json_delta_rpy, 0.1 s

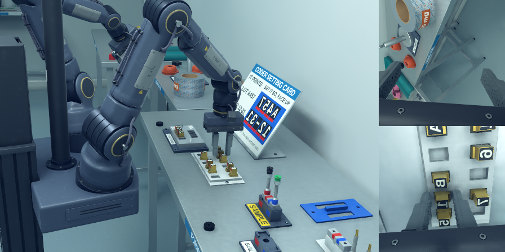R 411 -186 34, 0 0 -100, -98 21 0, 29. L 349 408 208, 58 41 -71, -74 -11 -66, 110. Base. Camera -262 -1289 602, 42 83 -36, 90 -44 4

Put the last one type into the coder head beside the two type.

{"right": {"position": {"x": 0.7, "y": 1.4, "z": 0.2}}}
